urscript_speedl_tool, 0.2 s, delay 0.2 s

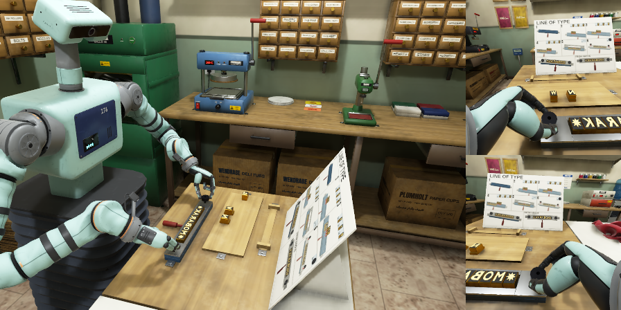R -157 581 708, 37 75 55, 82 1 -57, 13, tips 13 21 104, 12 55 106, 5 37 55. L -87 582 967, 5 75 -66, -100 -1 -9, 13, tips 13 -21 105, 13 -56 106, 5 -38 54. Base. Camera 631, 1 40 92, 100 -1 0

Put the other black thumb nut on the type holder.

speedl(in_tool([-0.010, 0.000, 0.007, 0.00, 0.00, 0.00]), a=5) # right
rq_move(255) # right
set_thumb([0.000, 0.000, 0.000]) # right
set_index([0.000, 0.000, 0.000]) # right
set_middle([0.000, 0.000, 0.000]) # right
speedl(in_tool([-0.012, 0.002, 0.006, 0.00, 0.00, 0.00]), a=5) # left
rq_move(255) # left
set_thumb([0.000, 0.000, 0.000]) # left
set_index([0.000, 0.000, 0.000]) # left
set_middle([0.000, 0.000, 0.000]) # left
set_base([0.000, 0.000, 0.00])
